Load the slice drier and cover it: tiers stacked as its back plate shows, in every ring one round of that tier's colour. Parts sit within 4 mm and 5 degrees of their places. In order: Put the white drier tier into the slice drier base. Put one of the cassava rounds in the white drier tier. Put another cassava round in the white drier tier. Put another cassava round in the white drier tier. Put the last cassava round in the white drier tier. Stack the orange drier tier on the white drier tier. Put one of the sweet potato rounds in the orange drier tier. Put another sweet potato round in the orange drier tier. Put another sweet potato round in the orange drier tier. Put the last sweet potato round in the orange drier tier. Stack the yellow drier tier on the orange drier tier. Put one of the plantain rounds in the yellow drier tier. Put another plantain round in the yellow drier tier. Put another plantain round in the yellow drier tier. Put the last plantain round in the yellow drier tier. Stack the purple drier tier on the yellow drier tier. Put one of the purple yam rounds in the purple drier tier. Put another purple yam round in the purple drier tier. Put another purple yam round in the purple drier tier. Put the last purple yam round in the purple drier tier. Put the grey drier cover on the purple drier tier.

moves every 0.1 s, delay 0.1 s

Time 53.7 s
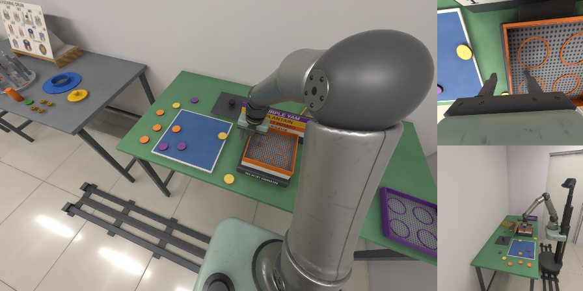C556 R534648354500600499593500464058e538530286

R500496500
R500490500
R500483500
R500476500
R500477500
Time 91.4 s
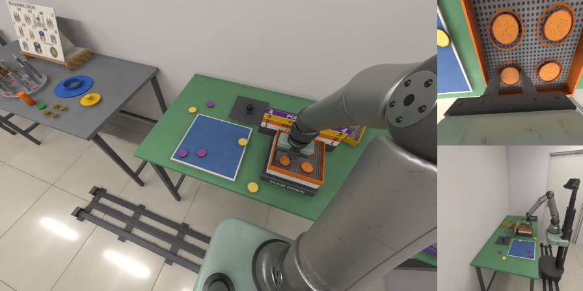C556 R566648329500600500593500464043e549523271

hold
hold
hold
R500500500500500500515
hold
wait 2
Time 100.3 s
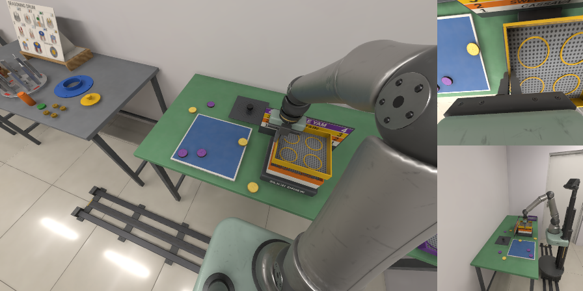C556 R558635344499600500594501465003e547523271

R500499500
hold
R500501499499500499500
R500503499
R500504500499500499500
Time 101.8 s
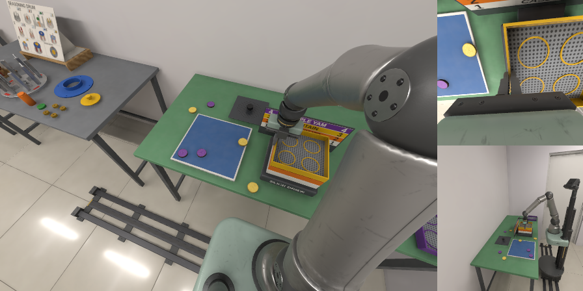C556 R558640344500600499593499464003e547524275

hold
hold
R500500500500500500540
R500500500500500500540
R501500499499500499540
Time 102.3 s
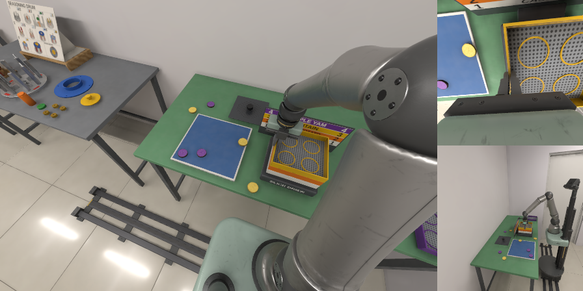C556 R558640344500600500593500464015e547525275

R500500499500500499514
R500500500500500500500
R500494500
R499486499
R495482493502505500500
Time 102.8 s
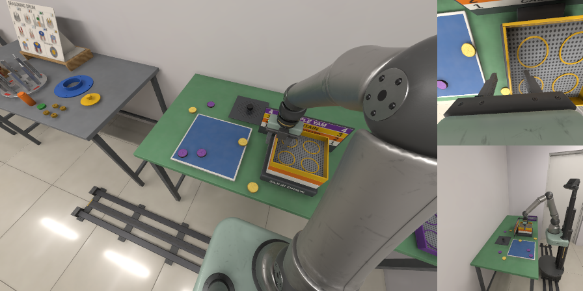C556 R558640344501600499593499464057e547524274

R490483485503513499500
R487487481504520497500
R487492481506525496500
R488496482506527496500
R489497481505528495500
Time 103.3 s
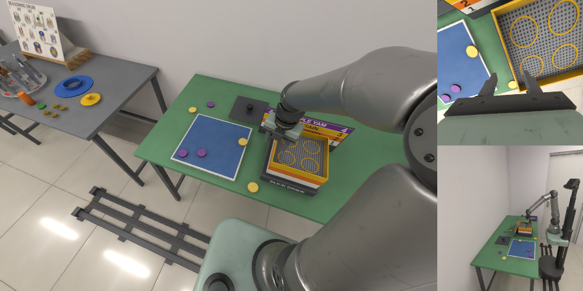C556 R553632336505600505580499439057e545520260

R489498481504528495500
R489499481504528494500
R490500480503528493500
R489502480503528493500
R489506479502527494500
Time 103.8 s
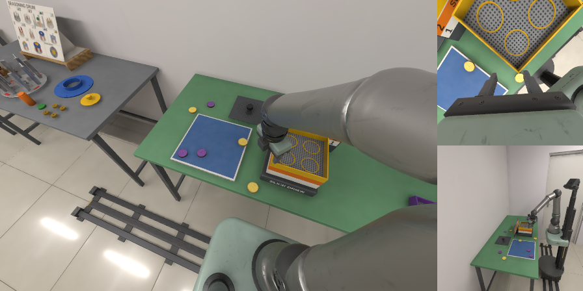C556 R547631326520598507538499407057e545519250

R488511478501524494500
R487523477501516496500
R486536479501507499500
R490543485500502500500
R494543492
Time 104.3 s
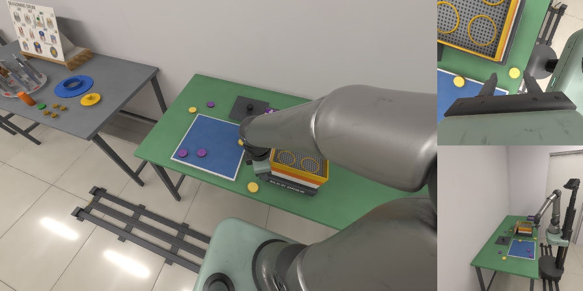C556 R541639315530595501504500400057e542519254

R498534496
R499523499
R500514500
R500508500
hold
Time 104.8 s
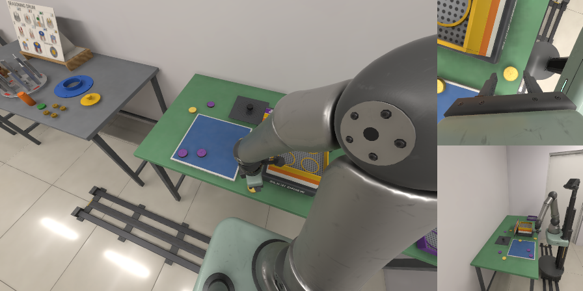C556 R538658311530595501503500400057e536523269

R500501500
hold
hold
R500506501
R500514501e489506514
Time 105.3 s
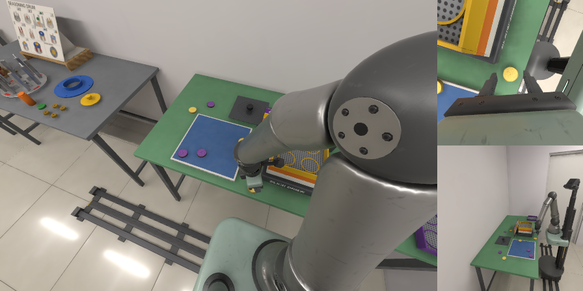C556 R538659311530596501503500400057e536523270

R499520500e485509521
R499523500e485511524
R500519500
R500513500
R500507500
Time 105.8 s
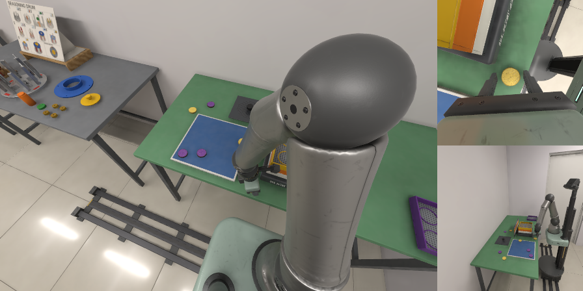C556 R538670311530595501503500400057e529528280

R500504500
R500502500
hold
hold
hold
R500500500500500500484
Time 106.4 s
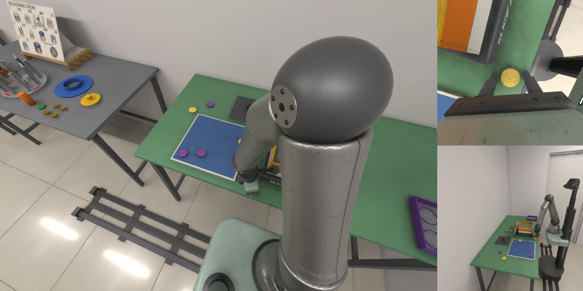C556 R538671312530596501503500400057e527530283

hold
hold
hold
R500498500
R500491500
R500481500
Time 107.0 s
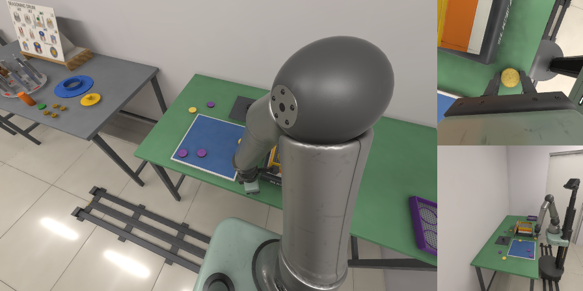C556 R538671311530596501503500400043e528529282

R501467500
R502456501
R504452501
R505453501500499500500
R506461501499494500500
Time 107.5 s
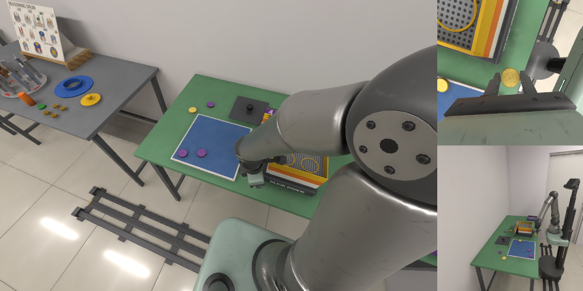C556 R539652312529596501503500400043e538521263

R507470502499488499500
R507477503500484499500
R507481503500482500500
R509483503500482500500
R510484503500482500500
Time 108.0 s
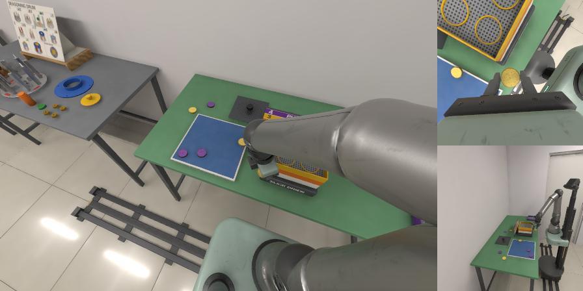C556 R543635313529596508526500403043e545518244

R512486503500483500500
R514488504500483500500
R516491505500482500500
R517494504500482499500
R518498505500482499500
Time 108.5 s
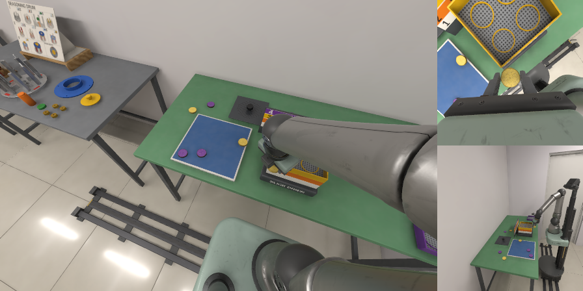C556 R550628315524596517557500418043e549519233

R519500506500482500500
R522500507500484500500
R527500509500487500500
R535500515500492500500
R542500521
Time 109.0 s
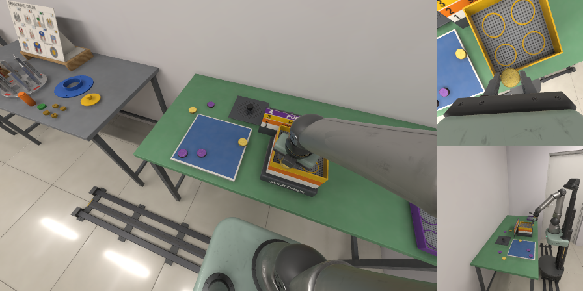C556 R562628318518596523579500439043e552519231

R544500527
R543501531
R541503534
R537506535
R529516529
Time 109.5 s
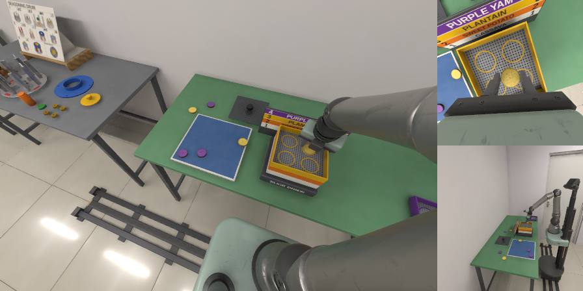C556 R585628333517596524581500441043e549519251

R520524520
R510523510
R503519503
R499512500
R499506499
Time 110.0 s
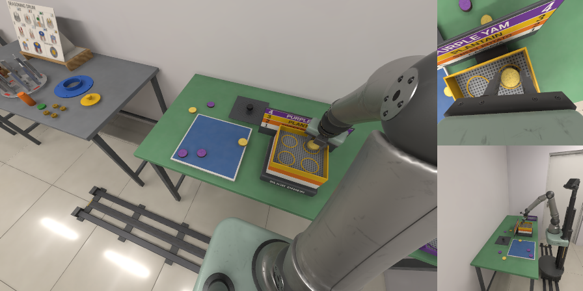C556 R595639343517596524581500441043e548523271

R499503499
hold
R500500500
hold
R500500500500500500515
hold
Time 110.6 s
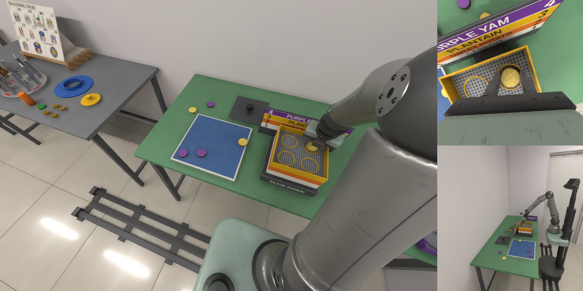C556 R595640343518596524581500441043e548524272

hold
hold
R500498500
R500493500
R500486500
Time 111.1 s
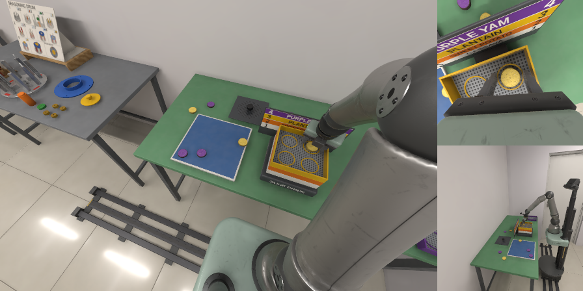C556 R595640343518596524581500441058e548524272

R500480500
R500477500
R500481500
R500487500
R500492500
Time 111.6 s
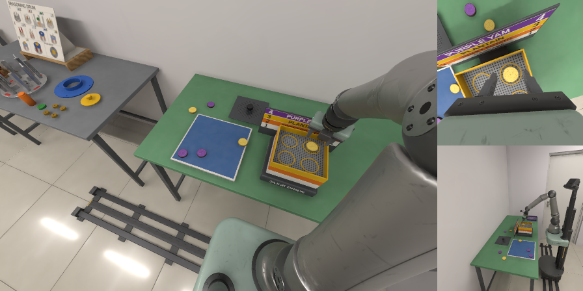C556 R595630343518595524581500441058e548521265

R500495500
hold
hold
hold
B500504500
B500514500
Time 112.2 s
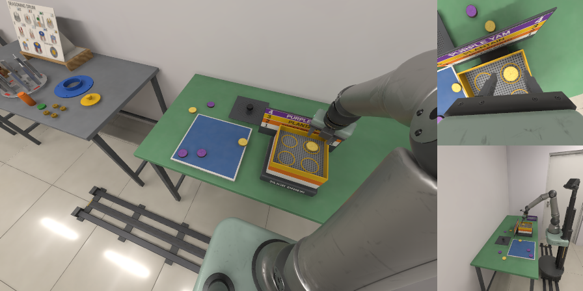C556 R595628343518596524581500441058e548521263

R499500501 B500525500
B500527501
B500517501
hold
hold
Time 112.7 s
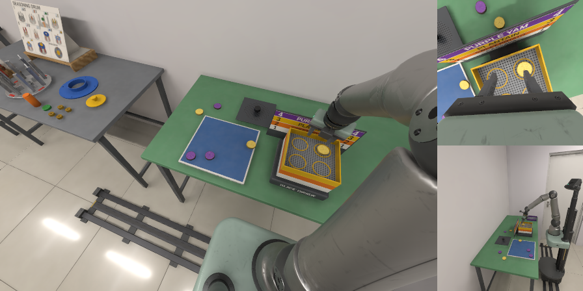C556 R595628343518595524581500441058e549521263

hold
hold
hold
R500494500
R498489501
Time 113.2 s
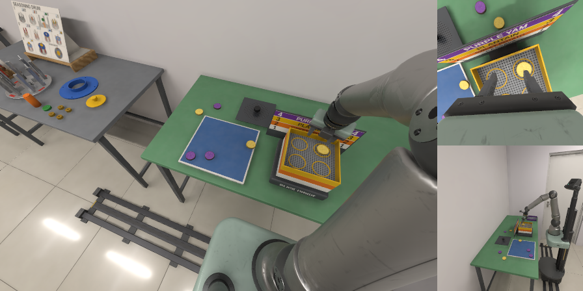C556 R595628343518596524581500441058e548521263

R489493507
R479501514
R468506522500498500500
R460508527500497500500
R456510530500496500500
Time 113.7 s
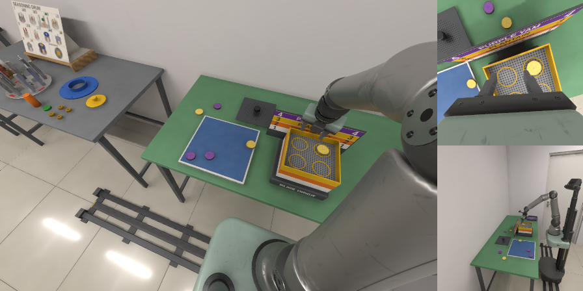C556 R586626349517596524582500442058e546521265

R455511530500495500500
R455510530500495500500
R455510530500495500500
R455510530500495500500
R455510530501495501500
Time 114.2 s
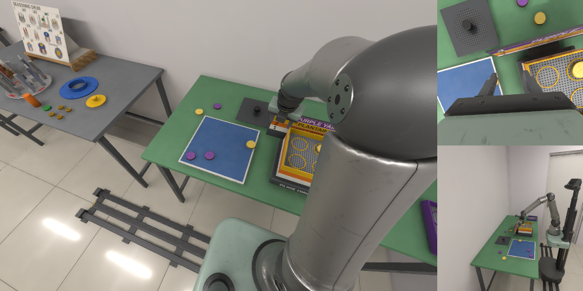C556 R561632365516596525586499449058e538526277

R455510530501495501500
R456510529500495500500
R455510530500495500500e477517523
R455510530500494500500
R455510530500495500500
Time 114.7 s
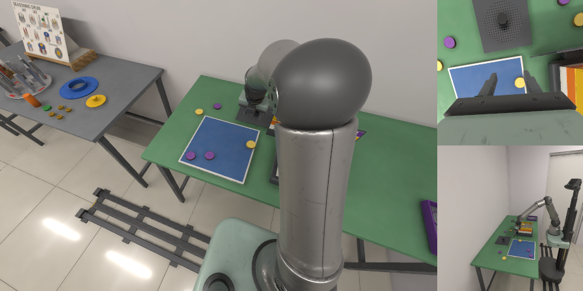C556 R536637382513596526591500458058e527534290

R456511530501495500500
R455511530501495500500
R455510530500495501500
R456510530500495501500
R456510530501495500500
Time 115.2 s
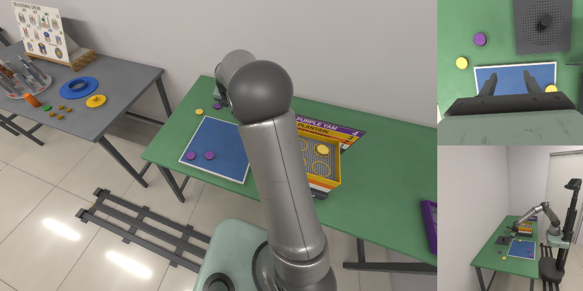C556 R512643399510596527594499467058e516547303

R455510529501495500500
R455511529500495500500
R456512530500496500500
R458513529501497501500
R465513525
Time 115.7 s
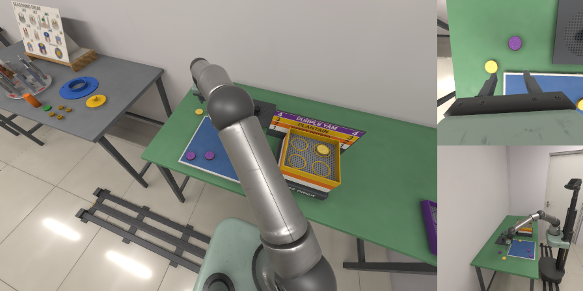C556 R487649415508596528597499475058e507568316

R473513519
R485515510
R495515503
R500510501
R500506501
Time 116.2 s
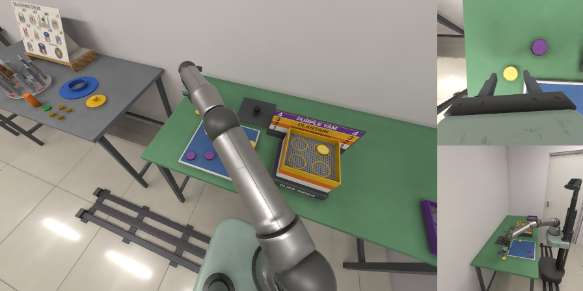C556 R475657423507596529597500476058e503588323

R500503500
hold
hold
hold
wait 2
R499500501
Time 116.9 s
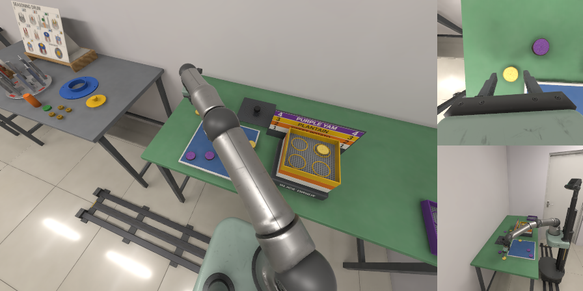C556 R475659424507596529597500476058e503589323

hold
R500500500
hold
hold
R500507500
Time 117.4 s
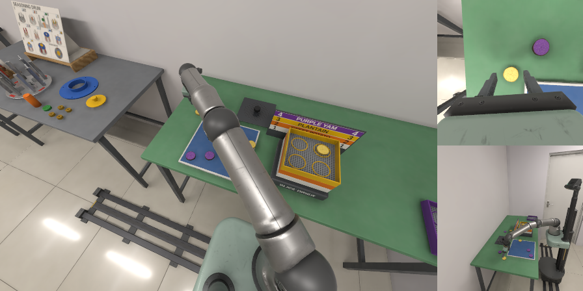C556 R475659424507596529597500476058e503589323

R500514500
R500521500
R500523500
R500520500
R500513500
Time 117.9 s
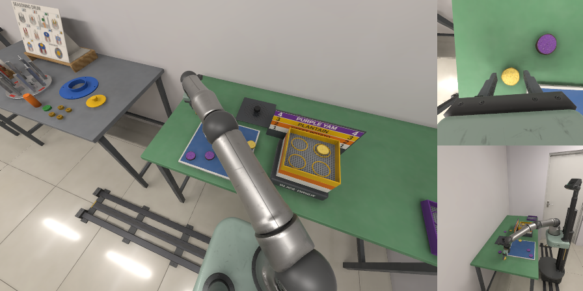C556 R475668424507596529597500476058e503592324

R500507500
R500504500
hold
hold
R501500500500500499483
hold
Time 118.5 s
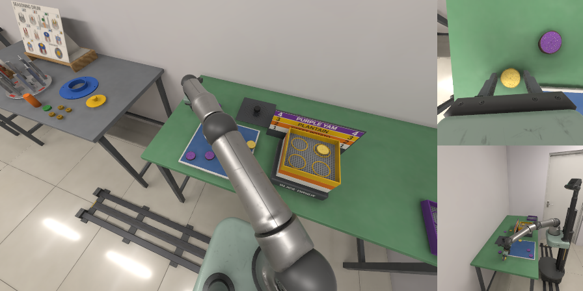C556 R475671424507596529597500476058e502595325

hold
hold
R500499500
R500491500
R503482498
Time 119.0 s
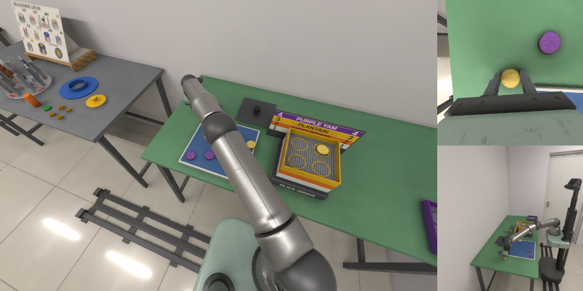C556 R475671424508595529597499476043e502595324

R516476489
R529474480500499500500
R537474474
R541478472499499500500
R543481470499498500500e518452477
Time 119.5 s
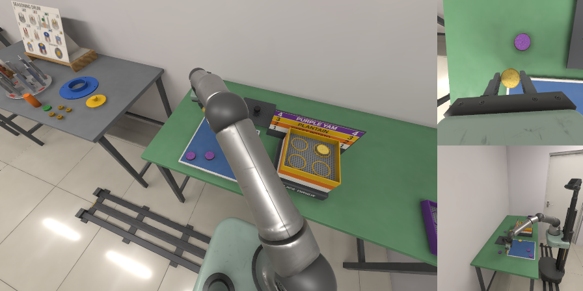C556 R488658415507595529597500478043e506572317

R543482470
R543483470500499500500
R544484470500498500500
R544483469499498500500
R543483470499498500500
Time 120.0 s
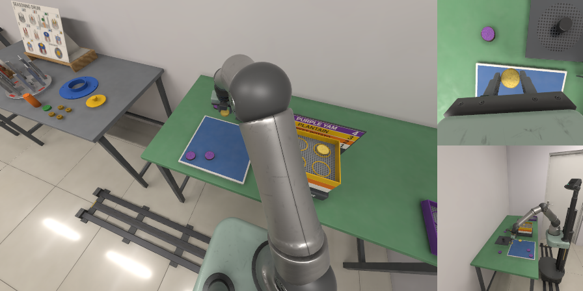C556 R512648398505595530598500481043e518548304

R543483471
R543483470499498499500
R543483470
R543484471500498500500
R543484471500498500500
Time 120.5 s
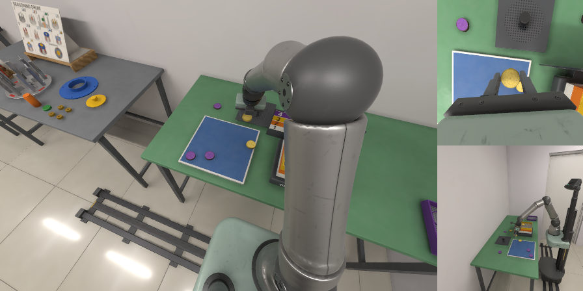C556 R536638381505595529599500485043e532533290

R543483470499498500500
R543483470
R544483471500499500500
R544485471500498500500
R544488470
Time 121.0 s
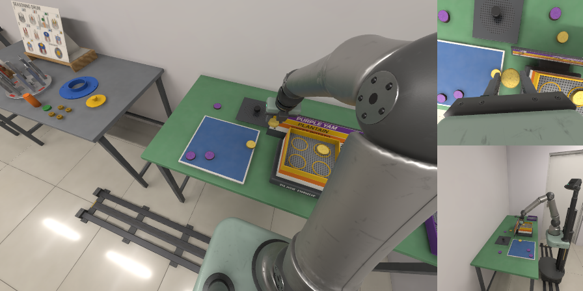C556 R560629365503595530599500488043e544524274

R544494469
R543501470
R534515477
R523527485
R512528493
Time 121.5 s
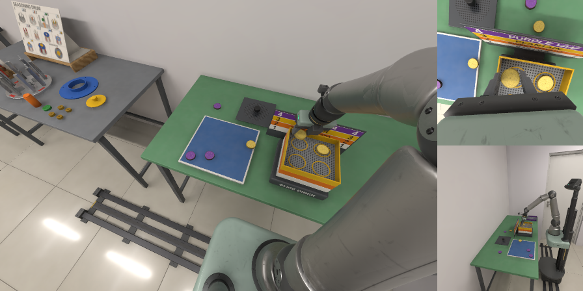C556 R582631350503595530599500489043e551521265

R504522498
R500514500
R500507500
hold
hold
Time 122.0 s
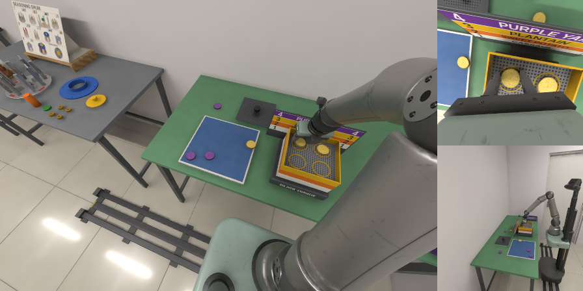C556 R584640348503596529599500489043e553523270

hold
R500500499500499500500
R500500497
hold
hold
hold
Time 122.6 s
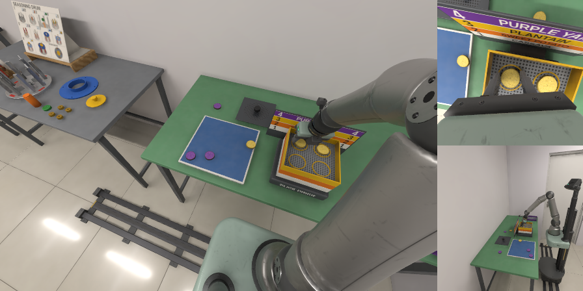C556 R584640348503596529599500490043e553523270

R499500500500500500515
hold
R500500500
hold
R500495500
R500486500
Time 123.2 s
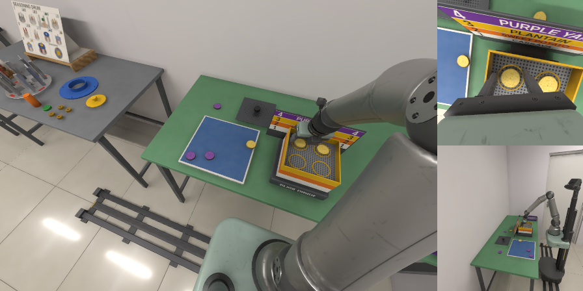C556 R583640348503596529599500490058e553523270

R494477502499501500500
R485471506498502500500
R475477510494505500500
R468490511490509501500
R465502512487512503500
